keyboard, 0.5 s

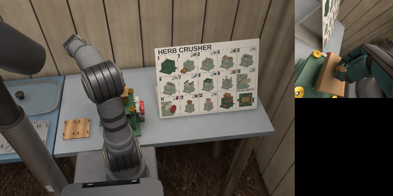R -155 742 717, 2 100 -3, 98 -3 -21, 15, tips 13 23 105, 18 51 105, 3 52 106. Base. Camera 956, -4 75 66, 100 5 0

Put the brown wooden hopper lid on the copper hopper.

> z20 thumb 0 -13 0 index 0 14 0 middle 0 14 0
